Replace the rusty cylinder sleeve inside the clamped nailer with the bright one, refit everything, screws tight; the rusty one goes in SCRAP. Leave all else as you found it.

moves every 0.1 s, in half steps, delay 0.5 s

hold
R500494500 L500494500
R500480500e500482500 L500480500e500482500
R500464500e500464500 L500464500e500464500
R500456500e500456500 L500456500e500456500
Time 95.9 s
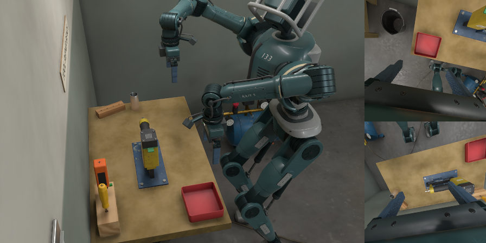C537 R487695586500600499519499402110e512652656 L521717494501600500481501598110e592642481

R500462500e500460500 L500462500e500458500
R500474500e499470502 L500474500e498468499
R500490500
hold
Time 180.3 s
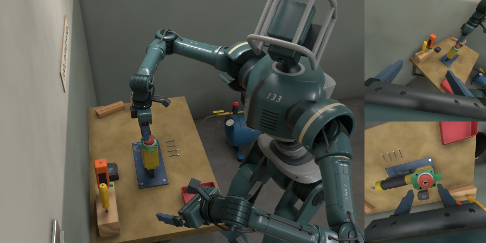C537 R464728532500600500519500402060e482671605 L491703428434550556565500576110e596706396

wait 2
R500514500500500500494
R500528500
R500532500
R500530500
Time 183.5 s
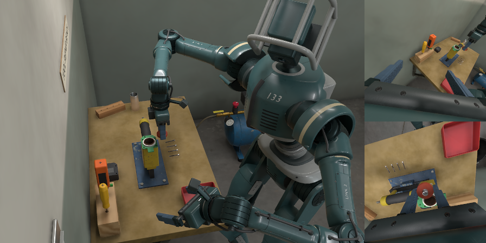C537 R480735536500600500519500402039e484674610 L491703428434550556565500576110e596705396

R529602508
R525596507e496538484
R515578504
R506558502
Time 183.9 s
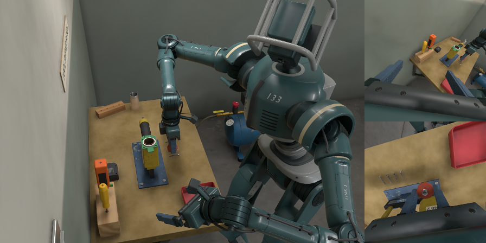C537 R488757538500600501519501402039e484682610 L491703428434550556565500576110e596706396

R502538501
R500522500
R500510500
hold
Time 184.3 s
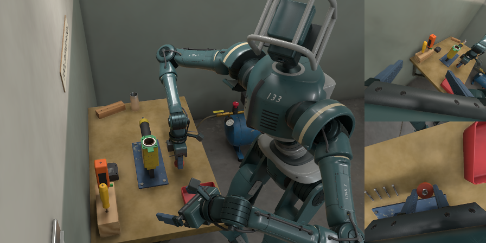C537 R493777539500600500519500402039e483691606 L490703428434550556565500576110e596705396

hold
R500500500500500500517
hold
hold
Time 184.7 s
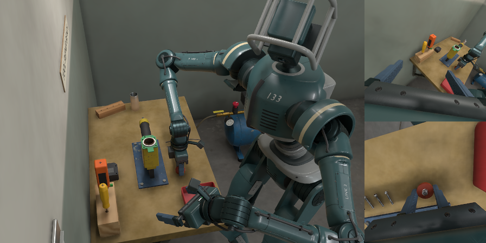C537 R493783539500600500519500402039e483694605 L491703428434550556565500576110e596705396

hold
hold
hold
R498488499
R498472499
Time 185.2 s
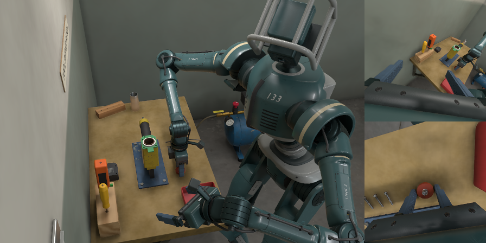C537 R493783539500600500519500402055e483694605 L491703428434550556565500576110e596705396

R496452499500504500500
R492434498500510500500
R481416495500520500500
R473406492500528500506
R471404492500530500500e502456509
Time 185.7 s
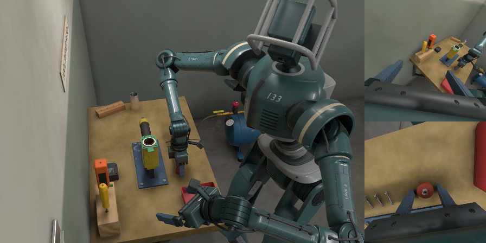C537 R493782539500600500519500402056e483692606 L490703428434550556565500576110e596705396

R469404491500530500500
R469404491500532500500
R469410491500534500500
R467428491502534501500
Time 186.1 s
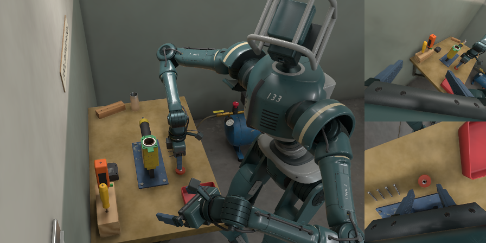C537 R490766539500600500508500400056e484685610 L491703428434550556565500576110e596705396

R465450490502534499500
R466466488500536500500
R465478490500536500500
R465484490500536500500
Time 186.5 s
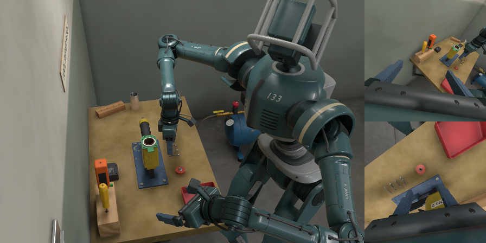C537 R483744537500600499484499401062e485677611 L491703428434550556565500576110e596705396

R465490490500536500500
R467494491500536500500e494490486
R467496491499534502500
R471496492499530502500
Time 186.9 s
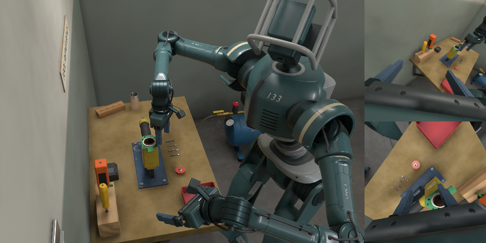C537 R476734535500600500458500409062e483674609 L490703428434550556565500576110e596705396

R477496494500524500500
R487498496500514500500
hold
hold
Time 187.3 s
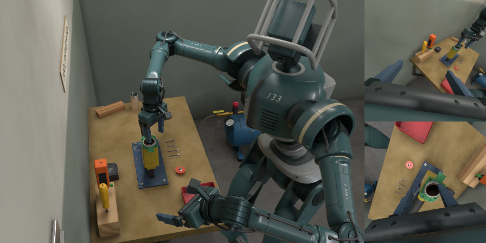C537 R469732533500600500435500424062e482672606 L491703428434550556565500576110e596706396

hold
hold
hold
hold
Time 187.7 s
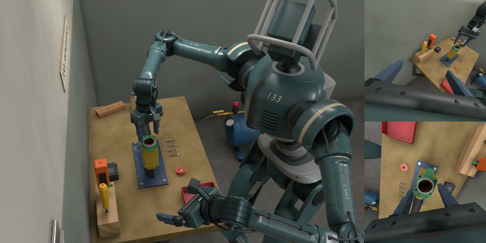C537 R465731532500600500424500434062e481672605 L490703428434550556565500576110e596706396

R500514500500500500496
R500526500
R500530500
R500526500
R500516500
hold
